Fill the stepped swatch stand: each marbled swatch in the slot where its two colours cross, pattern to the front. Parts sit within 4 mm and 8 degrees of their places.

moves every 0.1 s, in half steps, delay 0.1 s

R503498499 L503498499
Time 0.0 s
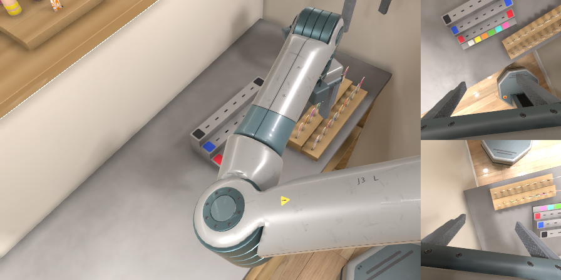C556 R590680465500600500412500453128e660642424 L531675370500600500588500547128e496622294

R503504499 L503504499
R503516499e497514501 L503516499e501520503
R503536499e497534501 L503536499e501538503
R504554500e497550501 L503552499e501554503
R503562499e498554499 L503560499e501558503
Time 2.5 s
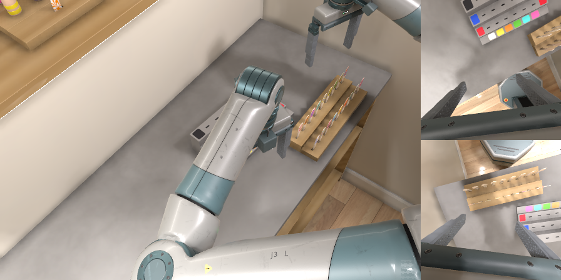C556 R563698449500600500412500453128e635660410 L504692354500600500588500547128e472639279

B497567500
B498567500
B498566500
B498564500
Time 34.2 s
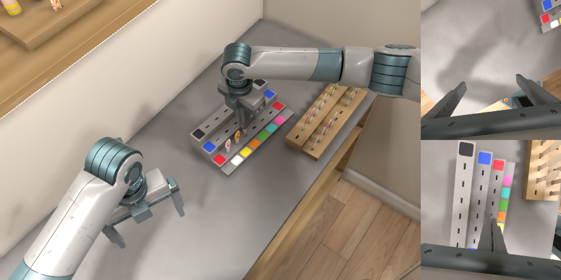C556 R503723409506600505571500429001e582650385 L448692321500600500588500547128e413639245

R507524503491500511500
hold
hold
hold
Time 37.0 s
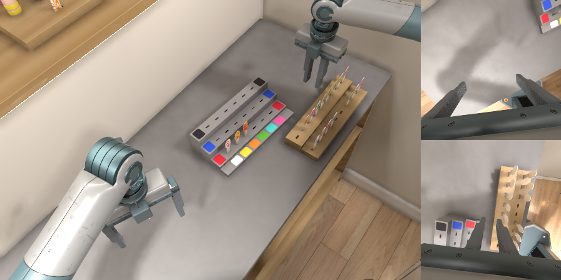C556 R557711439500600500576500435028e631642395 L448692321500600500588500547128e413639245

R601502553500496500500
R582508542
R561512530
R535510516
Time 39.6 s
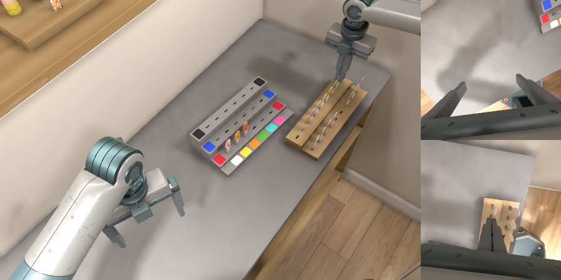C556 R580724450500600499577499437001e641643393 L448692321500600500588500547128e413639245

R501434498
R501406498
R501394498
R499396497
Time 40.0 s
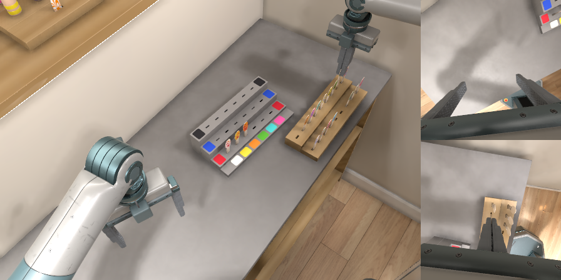C556 R580714451500600500577500437001e643639394 L448692321500600500588500547128e413639245

R486416492
R465442480500502500500
R434468466501502498500
R410490452502504496500
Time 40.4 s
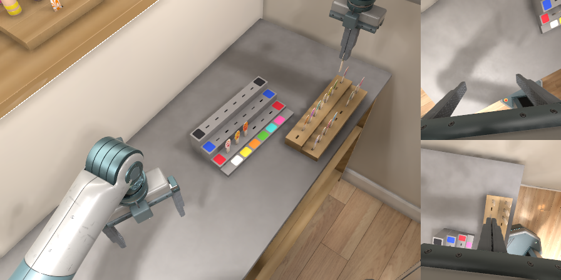C556 R577699449500600500577500436001e644633396 L448692321500600500588500547128e413639245

R391504444503504497500
R384512441503504497500
R382518440503506497500
R382522440503506497500
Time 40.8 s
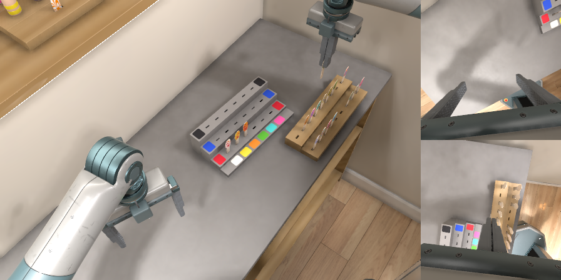C556 R560699441502600502576500435001e633636398 L448692321500600500588500547128e413639245

R384526441503506497500
R384530441503506497500
R386532442503504497500
R386534442503504497500e392516482
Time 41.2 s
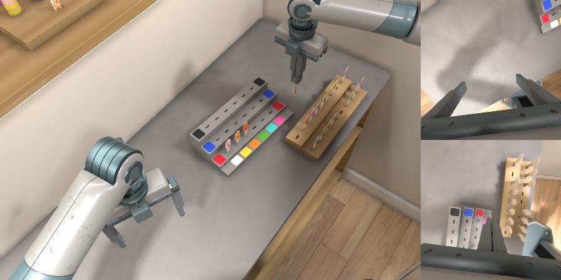C556 R539703431504600503573499432001e615640397 L448692321500600500588500547128e413639245

R391536444505504498500
R399536447
R415536455503504499500
R438534467
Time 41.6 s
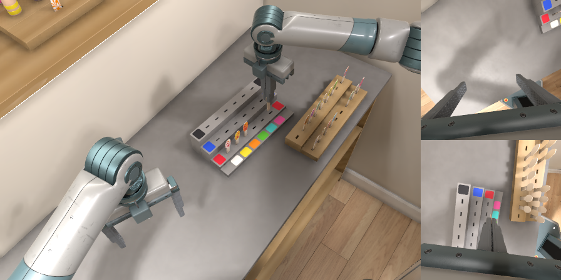C556 R519710421506600506571499430001e597643393 L448692321500600500588500547128e413639245

R461524480
R483512490
hold
hold
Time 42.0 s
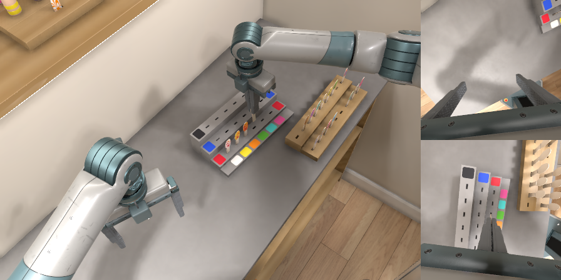C556 R509715417507600506570499429001e587645390 L448692321500600500588500547128e413639245

hold
hold
R503518497
R505536498
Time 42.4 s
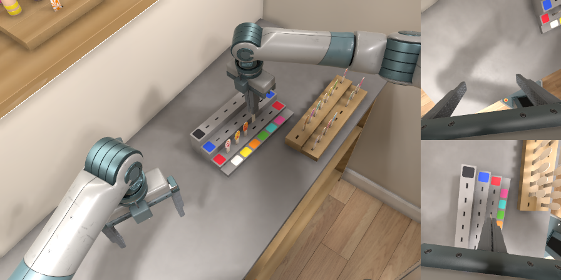C556 R509715416507600506571500429001e587646390 L448692321500600500588500547128e413639245

R506546496
R504538500
R504530500498500505500
R505524502494500508500
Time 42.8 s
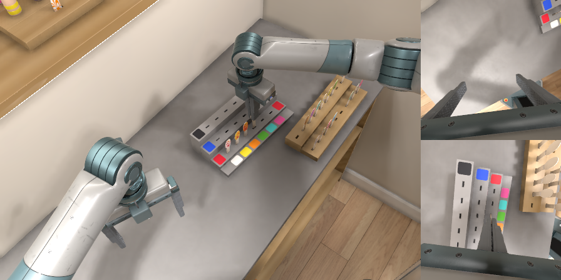C556 R510722416507600506571499429001e587648388 L448692321500600500588500547128e413639245

R507522503491500511500
R506520505491500511500
hold
hold
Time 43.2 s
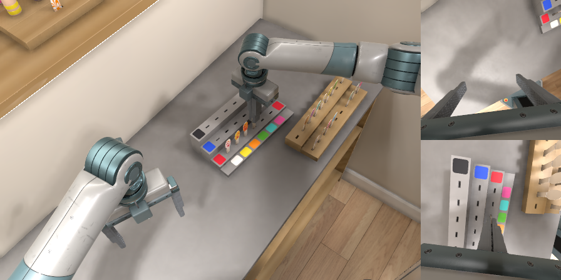C556 R511727417501600500571500429001e590651388 L448692321500600500588500547128e413639245

hold
hold
R501498498500500500527
hold
hold
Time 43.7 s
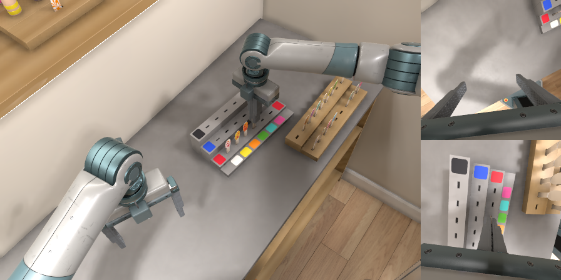C556 R511727417500600500571500429012e590651388 L448692321500600500588500547128e413639245

hold
R504486500
R504464500
R510446498
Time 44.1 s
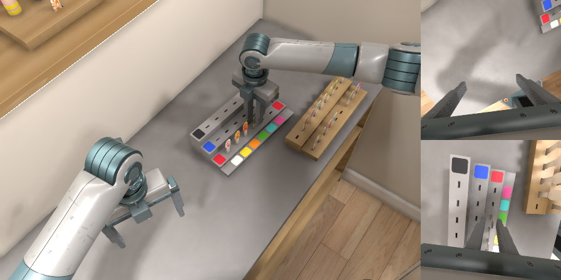C556 R510727417500600500571500429028e590651388 L448692321500600500588500547128e413639245

R519440493500498500500
R544446485500496500500
R574456477500494500500
R600466468500494500500
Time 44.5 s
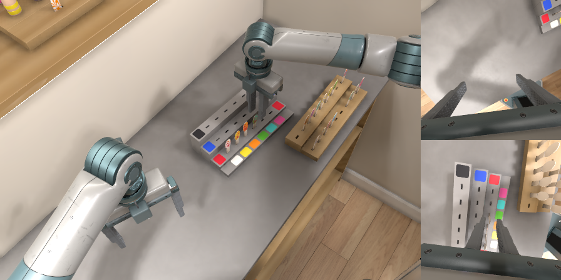C556 R513717416500600500571500430028e595648390 L448692321500600500588500547128e413639245

R617474465498494499500
R623480461498492499500
R626486458498492499500e624498502
R622492459498492499500
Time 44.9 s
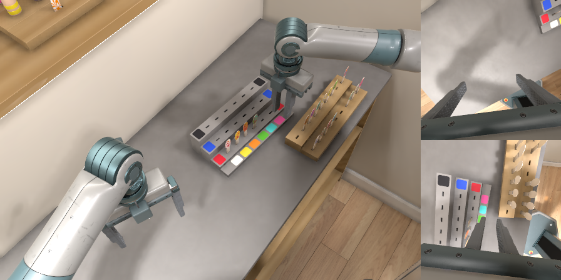C556 R532712411500600501574500433028e615650392 L448692321500600500588500547128e413639245

R618498463498494499500
R600504468
R577512476498496499500
R548514482
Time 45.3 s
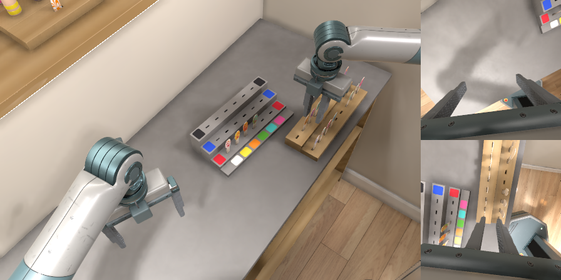C556 R552712404500600501577501436028e636649391 L448692321500600500588500547128e413639245

R524510491
hold
hold
hold
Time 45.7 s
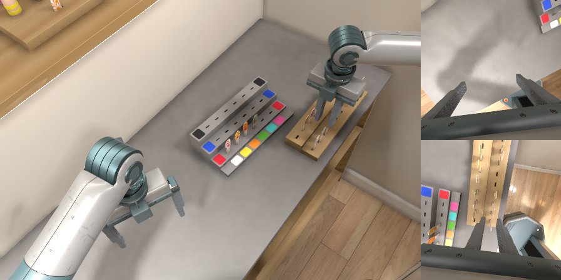C556 R558714402500600500577500437028e642649390 L448692321500600500588500547128e413639245

hold
R502528496
R502558496
R502574496
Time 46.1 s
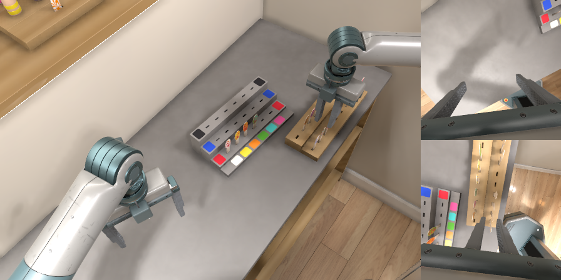C556 R558716402500600500577500437028e642649389 L448692321500600500588500547128e413639245

R502566501
R503542499
hold
hold
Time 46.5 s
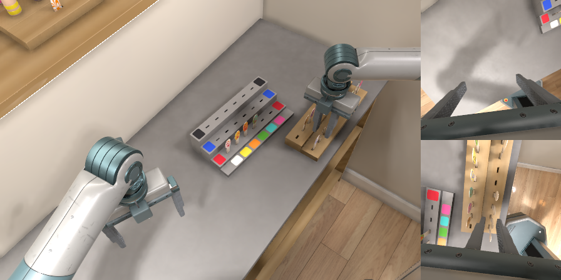C556 R558727402500600500577499437028e641654387 L448692321500600500588500547128e413639245

hold
hold
R501498498500500500472
hold
hold
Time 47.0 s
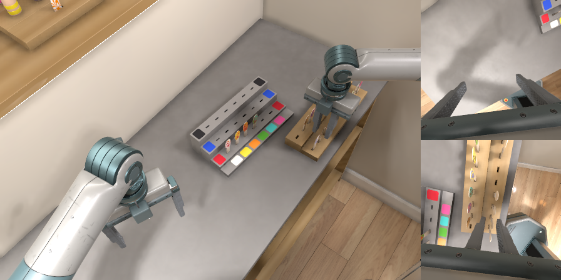C556 R558727402500600500577500437016e642654387 L448692321500600500588500547128e413639245

hold
R503486499
R503466499
R500436500
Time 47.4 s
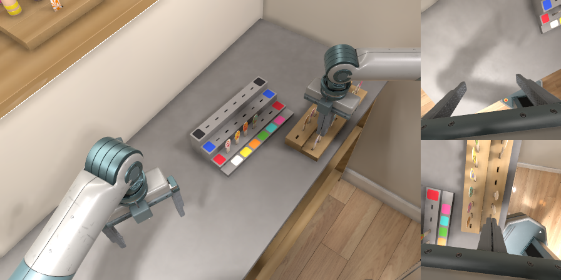C556 R558726402500600500577500437001e641654387 L448692321500600500588500547128e413639245

R500406500
R494390504
R482390510500502500500
R457408522501504498500
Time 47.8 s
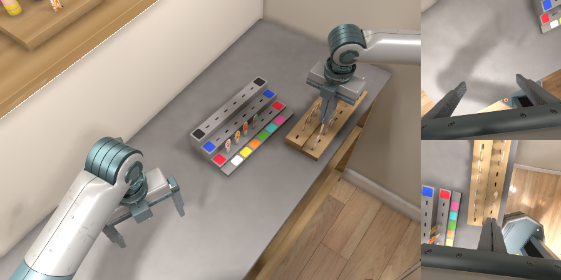C556 R557710402500600500577500437001e642649390 L448692321500600500588500547128e413639245

R427432535502506496500
R406462547504506495500
R392490554504506495500
R389514557506506496500
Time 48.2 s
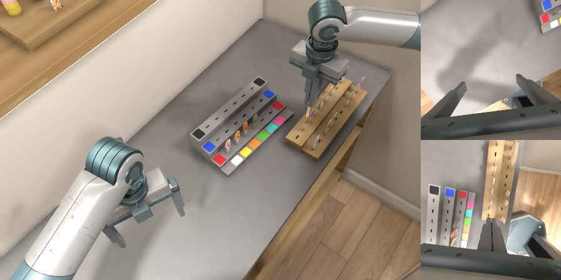C556 R544699409502600501575499434001e629644395 L448692321500600500588500547128e413639245

R391532556506508496500
R399546553508508497500
R411556547508508497500
R429560536
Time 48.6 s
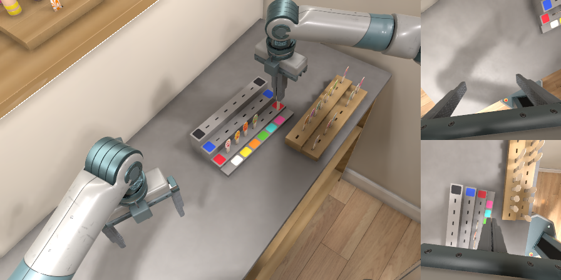C556 R525705419505600503572499431001e607643395 L448692321500600500588500547128e413639245

R454558525
R476544515504500500500
hold
hold
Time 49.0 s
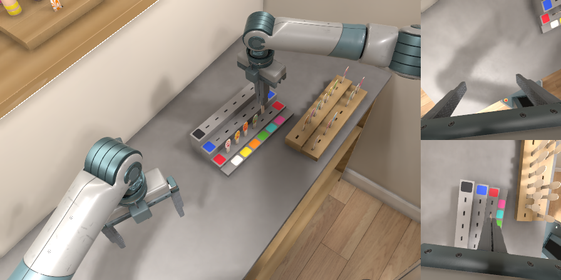C556 R517714423507600505571499429001e594644392 L448692321500600500588500547128e413639245

hold
hold
hold
R503518497
R503538497
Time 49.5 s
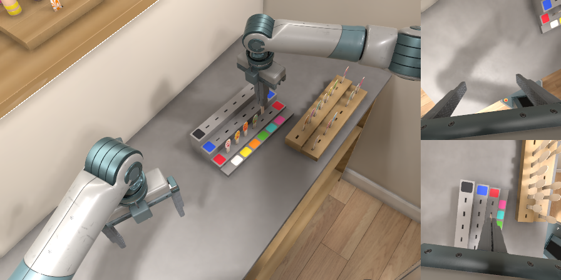C556 R517715424506600506571500430001e593645392 L448692321500600500588500547128e413639245

R504546495
R503540497499502502500
R502528501498502505500
R505524502494500508500
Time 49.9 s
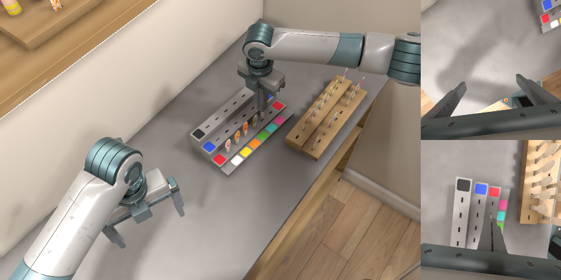C556 R517722423506600506571500430001e593648390 L448692321500600500588500547128e413639245

R507522503491500509500
R505520502491500509500
R504512502
R504504502498500505500
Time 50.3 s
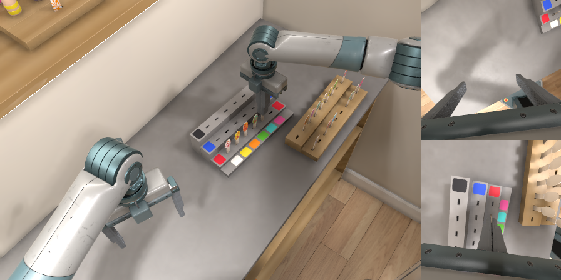C556 R517726424502600501571500429001e594650390 L448692321500600500588500547128e413639245

R503500499499500502500
hold
hold
R503500499500500500527
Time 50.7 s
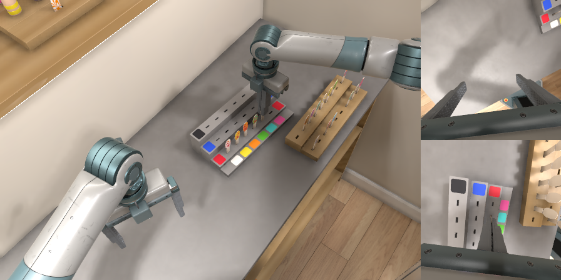C556 R517727424500600500571500429001e595650389 L448692321500600500588500547128e413639245

hold
hold
hold
R503494499
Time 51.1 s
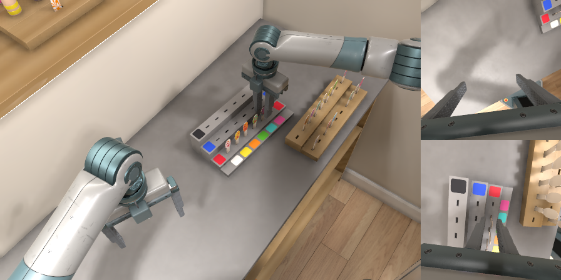C556 R517727424500600500571499429028e595650389 L448692321500600500588500547128e413639245

R503476499
R504454500
R513442501
R528444506
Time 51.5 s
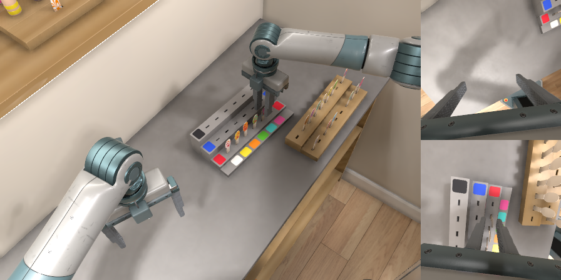C556 R517724424500600500571500429028e596649390 L448692321500600500588500547128e413639245

R557456515500498500500
R583468525e574482520
R607476531499496502500
R618480536499496502500
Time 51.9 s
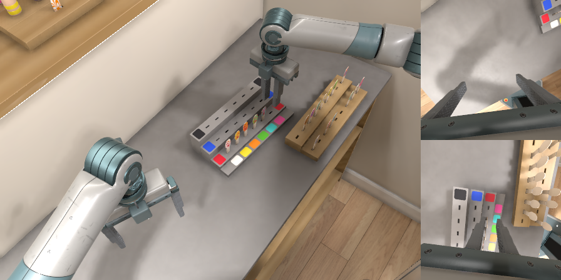C556 R525716426500600500571500430028e604646393 L448692321500600500588500547128e413639245

R622484536498494499500
R622486536
R622488536498494499500
R622488536
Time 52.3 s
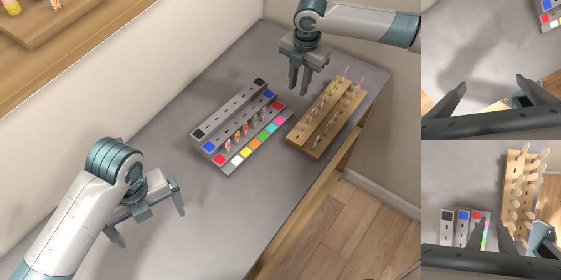C556 R546713433500600500573500432028e623644395 L448692321500600500588500547128e413639245

R624490536500494500500
R624492536
R625496535500494500500
R622498536
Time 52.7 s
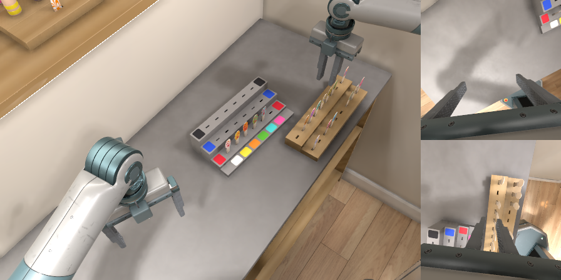C556 R567712439500600500575500434028e640641394 L448692321500600500588500547128e413639245

R614500534500496500500
R605504530
R581508524500498500500
R561510516
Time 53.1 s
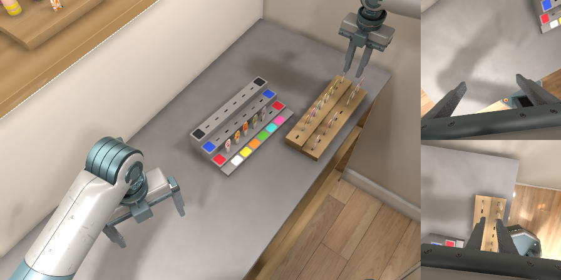C556 R588712446500600500577500436028e654638391 L448692321500600500588500547128e413639245

R533508509
hold
hold
hold
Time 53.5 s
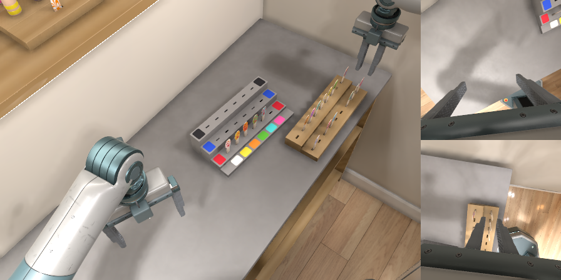C556 R596714448499600499577500436028e658637390 L448692321500600500588500547128e413639245

hold
hold
hold
R499496497
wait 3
R501528498
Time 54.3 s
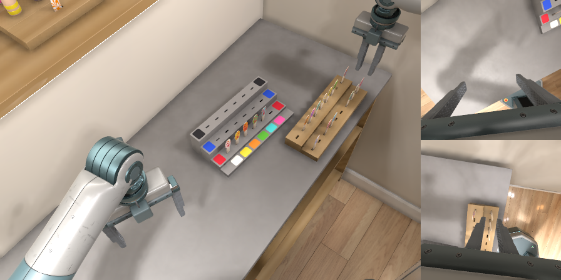C556 R596713448500600499577500436028e658637390 L448692321500600500588500547128e413639245

R501558498
R502576496
R501566498e479524497
R501542498
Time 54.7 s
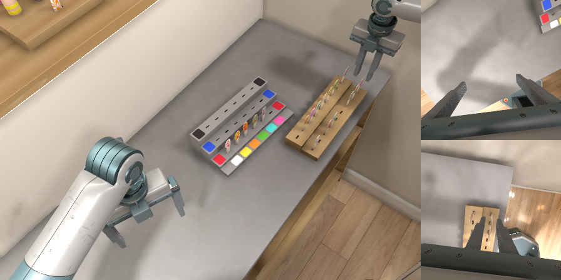C556 R596721448500600499577500436028e656640389 L448692321500600500588500547128e413639245

R501518498
hold
hold
hold
